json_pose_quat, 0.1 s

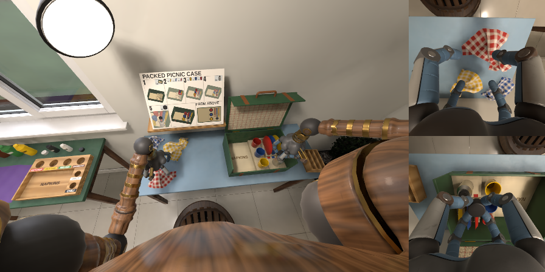R 408 -541 220, 0 0 -100, 72 69 0, 34, tips 0 -26 177, 26 0 177, 0 27 177, -28 0 177. L 431 225 180, 0 0 -100, -69 72 0, 99, tips 0 59 179, 60 0 178, 0 -60 178, -60 0 179. Base. Camera 103 -12 1006, 53 -7 -84, -13 -99 0
{"right": {"position": [0.408, -0.541, 0.220], "rotation": [0.001, -0.393, -0.920, -0.001], "gripper": 0.034, "thumb": [0.000, -0.026, 0.177], "index": [0.026, 0.000, 0.177], "middle": [0.000, 0.027, 0.177], "ring": [-0.028, 0.000, 0.177]}, "left": {"position": [0.431, 0.225, 0.180], "rotation": [0.001, -0.374, 0.928, 0.002], "gripper": 0.099, "thumb": [0.000, 0.059, 0.179], "index": [0.060, 0.000, 0.178], "middle": [0.000, -0.060, 0.178], "ring": [-0.060, 0.000, 0.179]}, "base": [0.000, 0.000, 0.000]}

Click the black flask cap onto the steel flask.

{"right": {"position": [0.407, -0.566, 0.209], "rotation": [0.000, -0.394, -0.919, 0.002], "gripper": 0.020, "thumb": [0.000, 0.000, 0.162], "index": [-0.011, 0.001, 0.152], "middle": [-0.002, -0.011, 0.152], "ring": [0.011, -0.002, 0.152]}, "left": {"position": [0.431, 0.225, 0.179], "gripper": 0.100}}
